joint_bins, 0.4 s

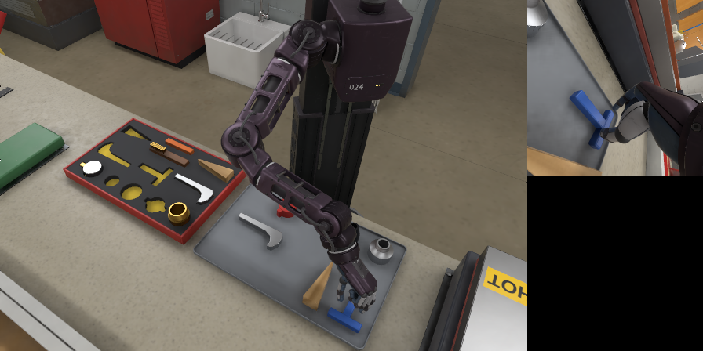R joints 61 41 -74 87 49 -46 -5, 604 -149 51, 29 -25 -92, 65 76 0, 23, tips 13 15 105, 13 64 105, 5 37 62, -9 34 56, -18 33 50. Torso joints 742. Base. Camera 948 -386 849, -68 9 -73, 13 99 0

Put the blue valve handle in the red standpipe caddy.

126 127 127 125 126 132 126 74 128 128 128 128 128 128 128 128 128 128 128 128 128 128 128 128 128 128 128
